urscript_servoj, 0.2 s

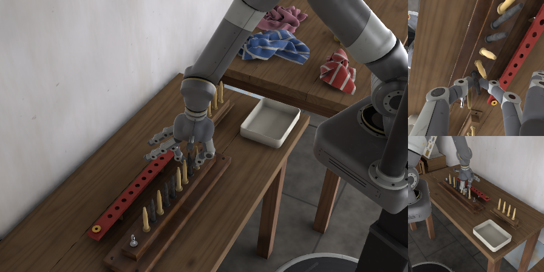R joints -38 38 5 115 -14 25 0, 438 342 938, 7 6 -100, 74 67 9, 10, tips 0 -17 176, 30 121 161, 0 16 178, -30 125 157. Torso joints 878. Base. Camera -414 982 1965, 58 -47 -66, -62 -78 1
servoj([-0.6618, 0.6624, 0.0866, 2.0059, -0.2526, 0.4441, 0.0073])
rq_move(238)
set_thumb([0.000, -0.017, 0.176])
set_index([0.030, 0.121, 0.161])
set_middle([0.000, 0.016, 0.178])
set_ring([-0.030, 0.125, 0.157])
set_torso([0.878])
set_base([0.000, 0.000, 0.0000])

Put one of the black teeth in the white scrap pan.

rq_move(255)
set_thumb([0.000, -0.016, 0.175])
set_index([0.030, 0.125, 0.157])
set_middle([0.000, 0.014, 0.177])
set_ring([-0.030, 0.124, 0.157])
set_base([0.000, 0.000, 0.0003])
